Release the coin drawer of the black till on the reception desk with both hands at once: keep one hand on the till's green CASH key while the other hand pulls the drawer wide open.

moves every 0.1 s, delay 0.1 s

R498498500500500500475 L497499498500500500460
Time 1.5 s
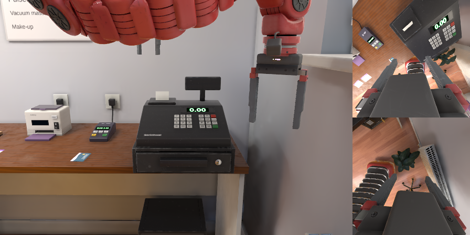C515 R553543389500600500584500446080e508481369 L473511522500600500584500446080e439437486

R497501502501501500500 L499498498501501499460
R496505506503502501500 L501499496501502499460
R493512514506504503500e503514501 L507499492502504498460
R489520524510506504500 L512499488504507497460
R485527535514508506500 L519499485506510496460
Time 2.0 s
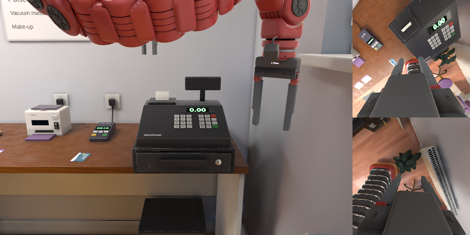C515 R551547393497600505582505443055e508484369 L475510521502600502582499442027e441439482

R482533543517510507500 L523501482507512496473
R479533549520512508500 L527500481508513495500e514501467
R477531551521513508500 L528501479508514495500
R475525550521513508500 L528501478507514494500
R474519549521512508500 L528499477508514495500
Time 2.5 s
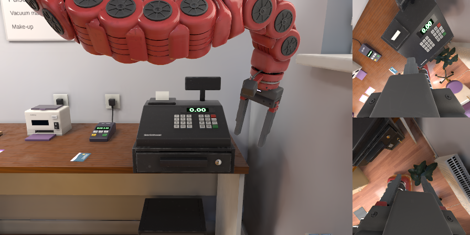C515 R543560413489594532570530435055e506496369 L486511513510599511570501428000e446443469

R473513547521512508500e485527494 L529499480508514494500e509508472
R472508547521512508500 L529500481508514494500e509506473
R472503544521513508500 L530501480508515494500e508508475
R470500542521513509500e476532492 L529501479508514494500
R469498539521513509500 L530501479508514494500
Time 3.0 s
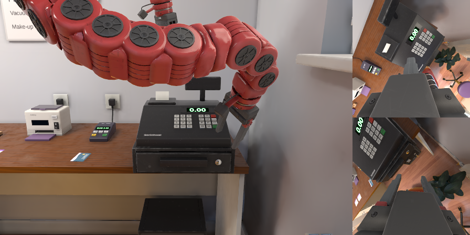C515 R531565433487578561551558437055e498508366 L501512504522596519552505415000e449447457

R471496538522513508500 L530501480508514494500
R470495534521513508500 L530502480508514494500
R470495531521513508500 L530504481508515495500
R471494527521512509500 L530504481508514494500e505516485
R472495523522512509500 L531503481508514494500e505514486
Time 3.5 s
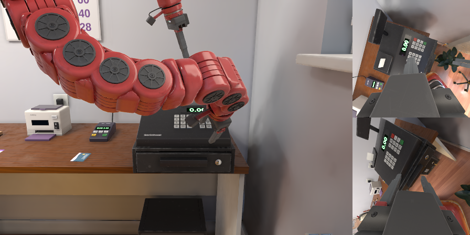C515 R520564446492555583532580450055e484522363 L514513496533591524535512407000e451454450

R474494520522512508500 L530505481508514494500e505515487
R474494516521513508500 L531507482508514494500e505517490
R476493512521513508500 L530508484508514494500e505517492
R477493509520513509500 L530510485508514493500e505518493
R479494507520513509500 L529513486508515493500
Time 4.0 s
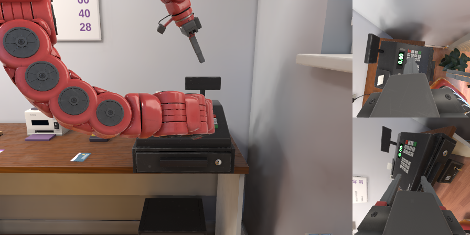C515 R510562453503528596515595472055e466534363 L527517489545585526517520403000e453461446

R482492505521512508500 L529515489508514493500
R483492503520511508500 L525519493507514494500
R487490502518510507500 L521520497507512495500
R490490501514509506500 L514518500505510496500
R493493500510506504500 L508514501504507497500
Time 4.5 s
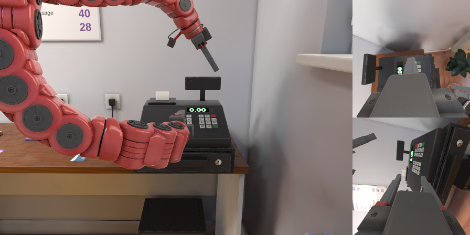C515 R505559454515505599503600494055e450540367 L536524487555580525502528404000e455467446

R494496499506504503500 L503508501502505497500
hold
hold
R499499500501500500500
hold
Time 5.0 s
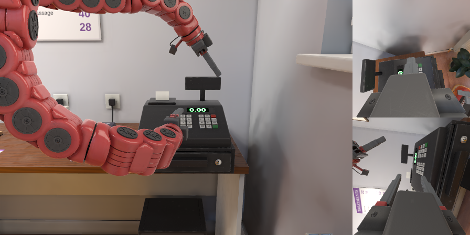C515 R504558454519500598500600500055e447541369 L538527487558578524499530405000e454471447

hold
hold
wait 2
R498498499 L498498499
R497497499 L497497499
hold
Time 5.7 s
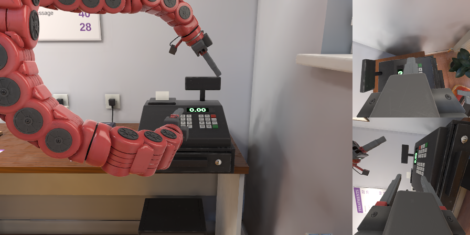C515 R504558454519500598500600500055e447541369 L538527487558578524499530405000e453471447

hold
hold
hold
hold
R499501499 L498500500
R499507499e502507499 L498506500e502504499
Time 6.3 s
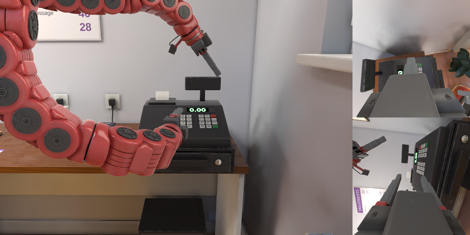C515 R503558454519500598500600500055e447541369 L537526487558578524499530405000e453471447

R499514500e502515499 L498513499e502512499
R499522500e501523499 L499522499e502520499
R499528500e501527501 L498528500e502526500
R498531500e501529501 L498531500e502528501
R498531500e502529502 L498531500e501529501
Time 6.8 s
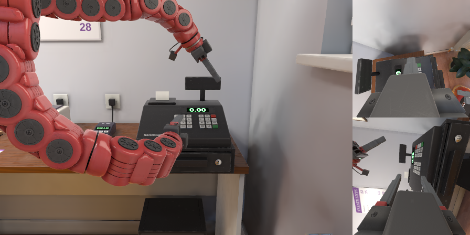C515 R504566453519500598500600500055e447550368 L537534487558578524499530405000e453479447

R498528500e501528501 L498529499e501528500
R499527499e501527501 L498527500e501527500
R499525499e501527500 L498525499e501525500
R499525499e501527500 L498525500e502525500
R499524500e500527500 L498525499e502525500
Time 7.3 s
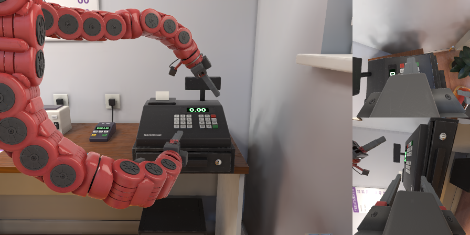C515 R503578453519500598500600500055e447561368 L537547487558578524499530405000e453491447

R499526500e501528501 L498526500e502527501
R499527500e501528501 L499526500e502527501
R499527500e501528501 L499526500e502527501
R499527500e501528500 L499526500e502526500
R498526500e500528500 L498526499e501527500
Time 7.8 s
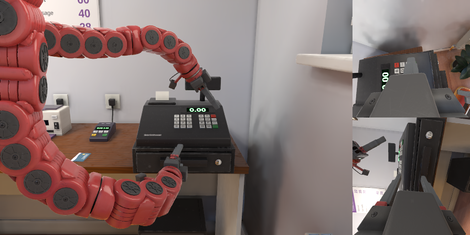C515 R504590454519500598500600500055e447573369 L537558487558578524499530405000e453503447

R498523500e500527500 L498523499e501525500
R498516500e499523499 L498517499e501521500
R499509500e500515499 Le501512500
Re500507500
R499500499 L499499500
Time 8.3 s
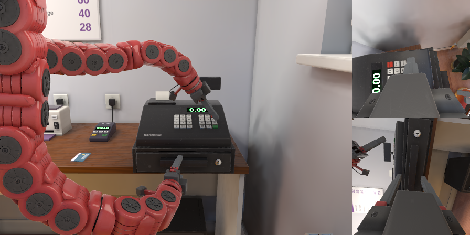C515 R503598454519500598500600500055e447581368 L537566487558578524499530405000e453511447

hold
hold
hold
R500500505 L499503502501500500500
R501500511 L499507503
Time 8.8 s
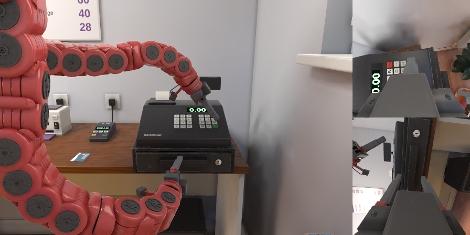C515 R503598453519500598500600500055e447581368 L537566487558578524499530405000e453510447

R503500519 L500511505501499500500
R504499524 L500514506
R504499526 L501513506
R504499523 L500513505
R504499518 L499509505
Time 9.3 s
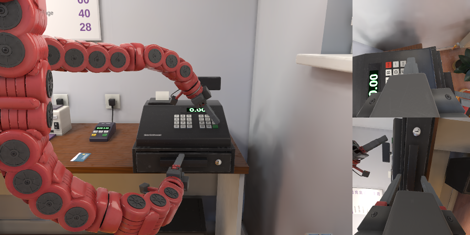C515 R505598462518500598500600500055e450581375 L538572489557578525499531405000e455509448

R502499512499500500460 L499506503
R501500507499500500460 L498505501
R500500503500500500460 L498504502
R499500501500500500460
R500500500500500500470
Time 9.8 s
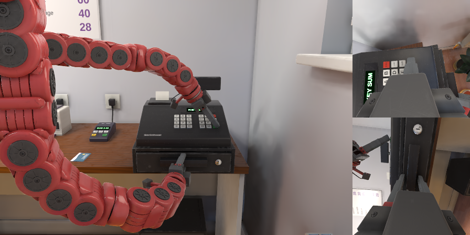C515 R506598466518500598500600500024e452581377 L538574490558578525499531405000e456508450

hold
hold
hold
hold
hold
hold
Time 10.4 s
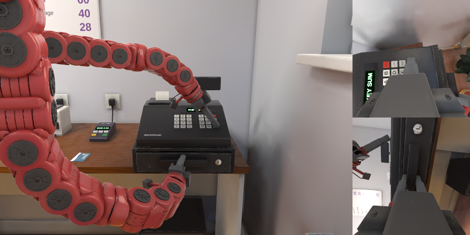C515 R506598466518500598500600500024e452581377 L538574490558578525499531405000e456508450

hold
L498504502
L498505502
L498506502
hold
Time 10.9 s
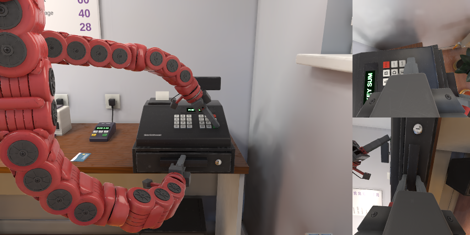C515 R506598466518500598500600500024e452581377 L538574490558578525499531405000e456508450

R500500500
hold
hold
R499499497
R499499492 L498507503
R499499483
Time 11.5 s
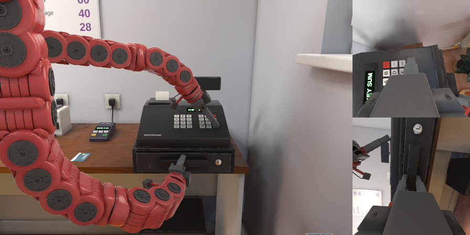C515 R506598466518500598500600500024e452581377 L538574490558578525499531405000e456508450

R499499472
R499499458 L498506503
R499499443 L497505503
R499499436 L498504502
R499499444 L498504502
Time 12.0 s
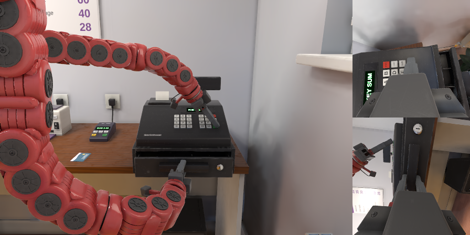C515 R506598448518500598500600500024e450581367 L538574490558578525499531405000e456508450

R499499448 L498505501
R499499449 L498506502
R499499447 L498507502
R499499447
R499499447
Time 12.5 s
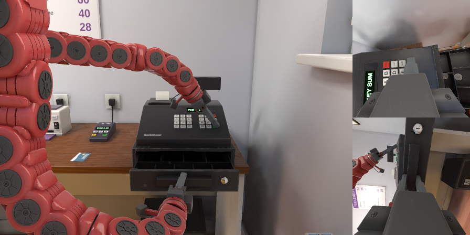C515 R506598428518499598500600501024e448580354 L538574490558577525499531405000e456508451

R499499448
R499499448
R499499448
R499499450
R499499453
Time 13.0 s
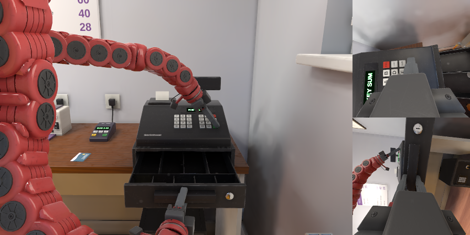C515 R506598407518499598500600501024e449577342 L538574490558578525499531405000e456508451

R499499461 L498507503
R499499468
R499499478
R499499485
hold
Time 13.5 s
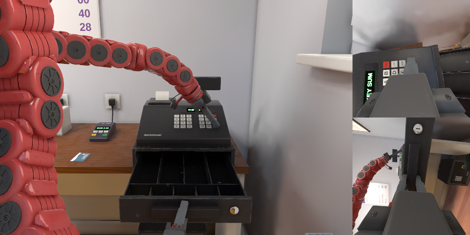C515 R505598394518499598500600501024e451575335 L538574490558578525499531405000e456508451

hold
hold
R499499500
hold
hold
R500499501500500500500
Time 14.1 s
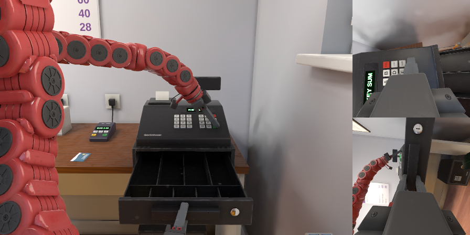C515 R505598393518499598500600501024e451575334 L538574490558578525499531405000e456508451

hold
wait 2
R499499500499500500540 L497504502
R499499499499500500540 L497501500
R499499498499500500540 L496495498e500497493
R498499496499500500540 L495488496
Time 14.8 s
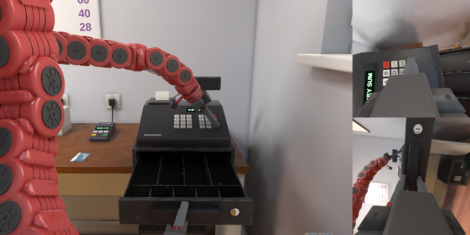C515 R506598393518500598500600500044e451574334 L538574490558578525499531405000e456508450

R496499491500500500529 L494480494
R495499485 L494474492500500500540
R494499477 L494472490500500500540
R494498473 L494473491500500500540
R494499472 L495475492500500500540
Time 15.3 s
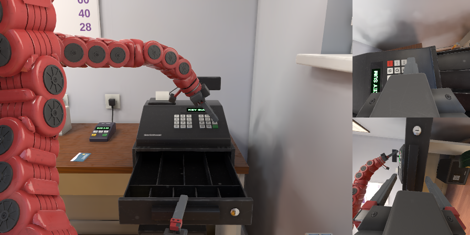C515 R504598387518500598500600500080e451573330 L536566488558578525499531405009e454506445

R493499476e508489484 L496478493500500500540
R489499489503499501500e508488488 L496485495500500500540e500493494
R489500496503499502500e508488491 L497490497500500500535e500494497
R496499494500500500500e512486493 L498493499
R504498489497500498500e514485492 L498495498
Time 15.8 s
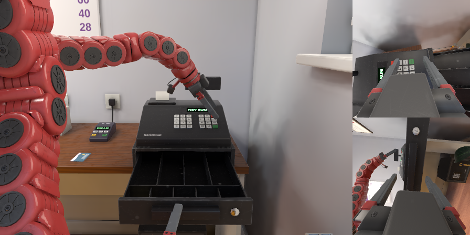C515 R501598381518497598498600503080e453568325 L535559486558578525499531405079e453504443

R508497490496500497500e513488494
Re508494498
L499498500
R499499500
hold
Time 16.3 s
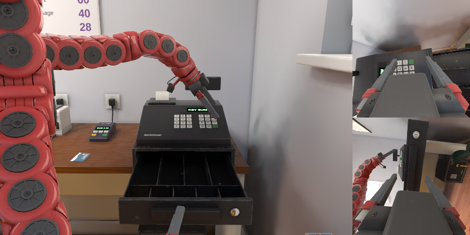C515 R503598378518500598500600500080e456565324 L535558485558578525499531405080e453504443

hold
hold
hold
R499499500
hold
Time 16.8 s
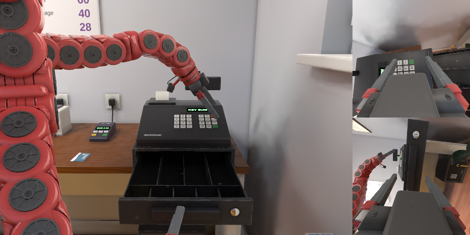C515 R503598378518500598500600500080e456565324 L535558485558578525499531405080e453504443

hold
hold
L498499500
hold
hold
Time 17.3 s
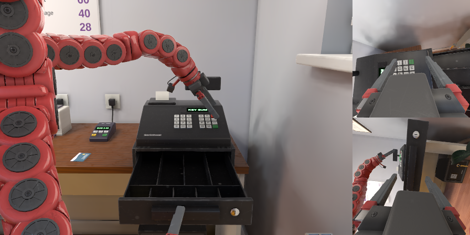C515 R503598378518500598500600500080e456565324 L535558485558578525499531405080e453504443

done
